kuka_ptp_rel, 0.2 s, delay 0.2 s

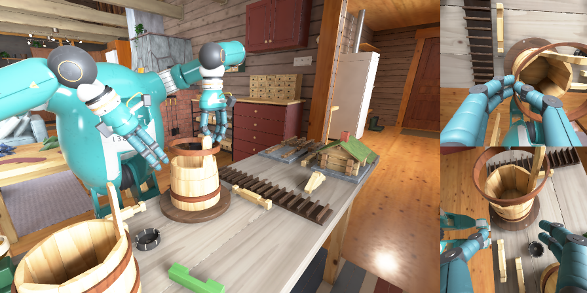R joints 69 53 -40 109 97 -83 73, 429 -63 189, -1 52 -85, 99 -9 -6, 84, tips 0 -51 146, 12 50 147, -12 50 147. L joints 110 60 -88 105 -73 81 -24, 440 138 193, 1 -1 -100, 0 -100 1, 0, tips 0 8 144, 12 -5 146, -12 -6 146. Torso joints 480. Base. Camera 888 -268 364, -68 66 -31, 70 72 -1

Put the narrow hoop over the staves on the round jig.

R: PTP_REL {A1 0.65, A2 -1.53, A3 -0.94, A4 -0.19, A5 -1.28, A6 0.47, A7 1.15}
R: GRIP(85.1)
L: PTP_REL {A1 1.01, A2 0.12, A3 -1.54, A4 0.43, A5 0.26, A6 -1.16, A7 0.05}
L: GRIP(0.3)
